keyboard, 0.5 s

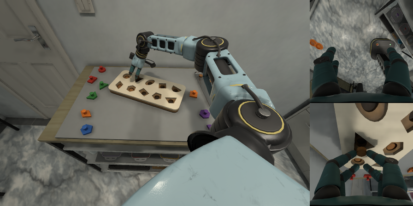R -120 465 598, -37 93 8, -21 0 -98, 20, tips 18 -18 131, 19 19 131, -19 12 129, -19 -12 130. L -532 299 -124, 0 100 0, 73 0 68, 112, tips 19 66 131, 19 -66 131, -19 -66 131, -19 66 131. Base. Head -43 51. Camera 545, 0 78 63, 100 0 0

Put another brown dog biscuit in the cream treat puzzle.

R> d2 f14 x15
